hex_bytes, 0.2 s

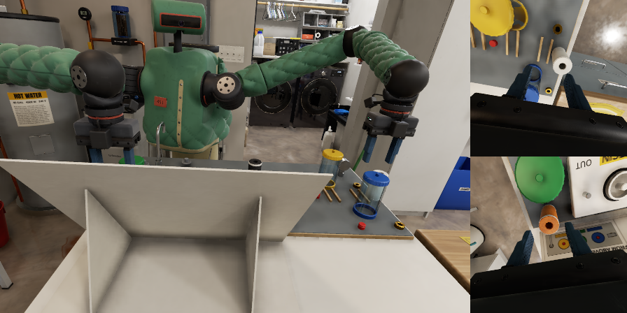R -247 284 479, 0 100 0, 100 0 2, 54. L 407 269 608, -1 100 0, 100 1 2, 54. Base. Camera 1314, 3 43 90, 100 -6 0

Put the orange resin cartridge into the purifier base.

80080080080080080082D8338F386F800800800826800800800
